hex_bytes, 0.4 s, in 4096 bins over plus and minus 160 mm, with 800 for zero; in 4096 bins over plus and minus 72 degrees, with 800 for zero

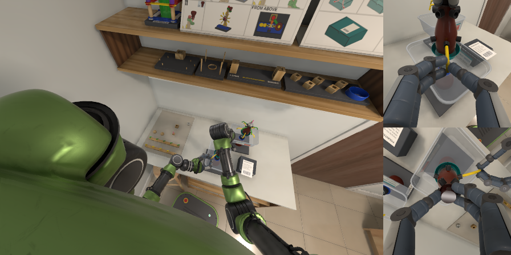R 192 725 338, -1 100 0, -90 -1 -43, 15, tips 0 -16 144, 12 16 146, -12 16 146. L 121 802 287, 78 38 50, 53 4 -85, 0, tips 0 10 145, 12 -8 146, -12 -7 147. Base. Camera 1019, 0 83 55, 100 0 0

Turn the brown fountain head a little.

800800800800800800FFA8007F180A8007F97F48007FA7F48187FB833800800800FFF800800800800800800800800800800800800
